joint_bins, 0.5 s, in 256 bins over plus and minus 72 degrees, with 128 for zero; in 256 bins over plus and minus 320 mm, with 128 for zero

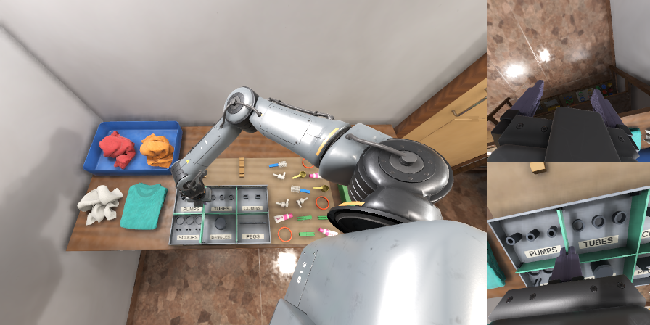R joints 72 22 -118 80 -52 -9 29, 447 -144 87, -1 2 -100, -87 -49 0, 3. L joints -17 9 12 118 43 -107 39, 300 400 179, 0 0 -100, 100 0 0, 94. Torso joints 619. Base. Camera 190 -53 931, 21 -38 -90, -87 -48 0

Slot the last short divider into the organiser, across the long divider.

125 126 127 122 131 129 125 0 128 128 128 128 128 128 128 255 128 128 128 128
